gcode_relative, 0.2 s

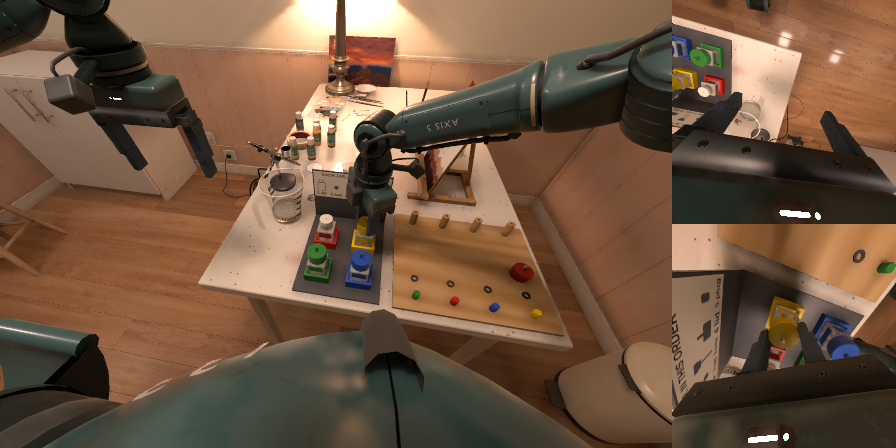R 484 6 88, 0 0 -100, -85 -52 0, 38. L 390 314 270, 0 0 -100, 0 100 0, 110. Base. Camera 107 12 493, 66 11 -74, 16 -99 0

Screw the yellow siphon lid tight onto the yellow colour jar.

T1 G91 G1 X0.0 Y0.1 Z-0.3 A-0.1 B0.4 C-23.2 S33.3
